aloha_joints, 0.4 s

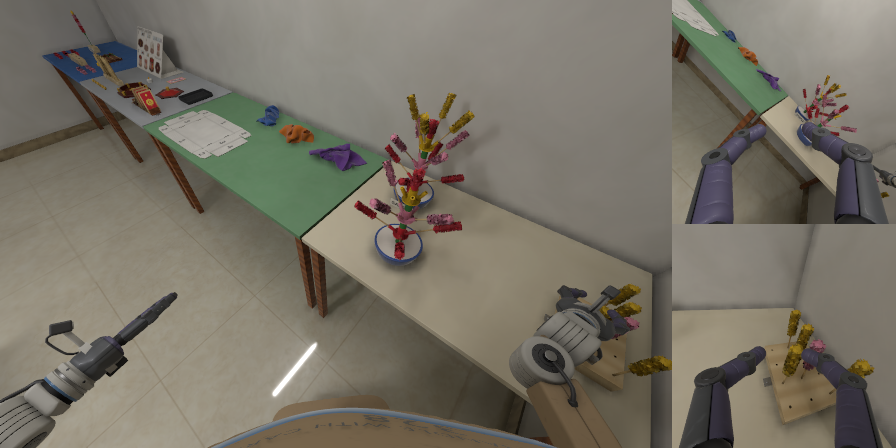R joints -17 9 7 104 59 -31 90, 275 -615 213, 35 -85 -38, -90 -43 12, 41, tips 0 -29 146, 0 28 146. L joints -33 25 22 110 -40 16 157, 347 313 273, 83 -53 -16, -28 -65 71, 41, tips 0 29 146, 0 -29 147. Torso joints 637. Base. Head -6 49. Camera 90 -7 764, 66 -7 -75, -10 -99 0
[-0.572, 0.444, 0.393, 1.924, -0.694, 0.280, 2.745, 0.33, 0.000, 0.029, 0.146, 0.000, -0.029, 0.147, -0.292, 0.159, 0.129, 1.814, 1.034, -0.542, 1.576, 0.32, 0.000, -0.029, 0.146, 0.000, 0.028, 0.146, 0.637, 0.000, 0.000, 0.000, -0.100, 0.849]

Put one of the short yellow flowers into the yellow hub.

[-0.571, 0.444, 0.393, 1.923, -0.694, 0.280, 2.744, 0.33, 0.000, 0.029, 0.146, 0.000, -0.029, 0.147, -0.186, 0.146, 0.234, 1.742, 1.062, -0.625, 1.649, 0.33, 0.000, -0.030, 0.146, 0.000, 0.029, 0.146, 0.637, 0.000, 0.000, 0.000, -0.102, 0.850]
